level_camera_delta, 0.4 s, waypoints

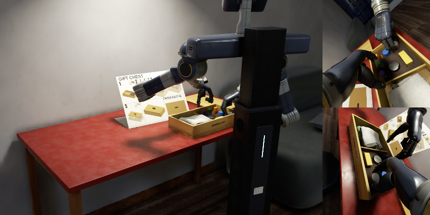R 394 630 1814, -5 100 -1, -100 -5 1, 24, tips 16 25 124, 23 64 125, 7 64 125, -10 42 56, -22 42 51. L 251 575 1830, 5 100 4, -77 6 -63, 82, tips 15 2 124, 24 -95 125, 7 -95 125, -10 -40 66, -21 -39 59. Base. Camera 1452, 0 31 95, 100 0 0

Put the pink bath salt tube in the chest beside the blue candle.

R500507500500500500485t500513497i499495498m500495498r500499500l501499500 L500500500500500500501t500501500i500500500m500500500r500500500l500500500 B500500500
